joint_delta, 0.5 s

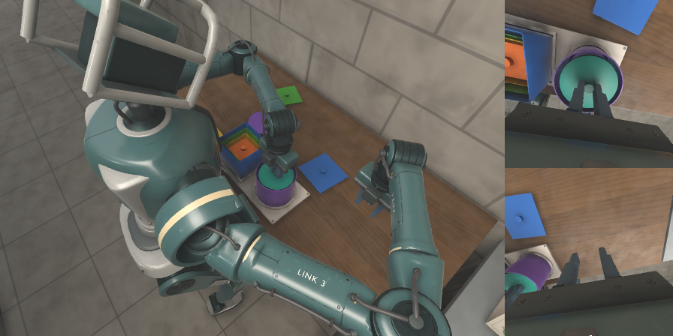R joints 109 62 -107 110 -82 87 38, 426 -291 177, -1 0 -100, 13 -99 0, 37. L joints 84 5 -88 110 -95 93 -67, 304 -59 128, 0 0 -100, 15 -99 0, 17. Torso joints 376. Base. Camera 30 -425 811, 26 50 -83, 87 -49 -2

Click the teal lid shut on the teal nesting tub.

L494500492499492495499515 B500500500
